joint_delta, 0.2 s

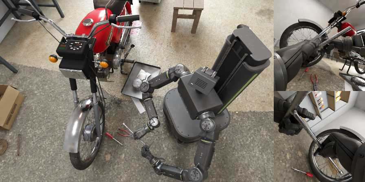R joints 56 14 -90 102 -18 -75 72, 534 83 218, 63 0 -78, 72 38 58, 0, tips 11 45 97, 18 21 94, 5 38 49, -9 36 47, -19 35 43. L joints 46 53 -88 79 29 57 83, 474 140 196, -9 -98 -19, -79 19 -59, 0, tips 53 -81 66, 19 -40 56, 4 -40 52, -10 -38 48, -24 -38 44. Torso joints 36. Base. Camera 513 402 1551, -7 -47 -88, -95 29 -7

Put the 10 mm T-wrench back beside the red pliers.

R502506501505504506499500t508530477i505480477m501500504r500500500l500500501 L499501500498500504501500t500501501i500499497m500499496r500499497l500500500 B499498512
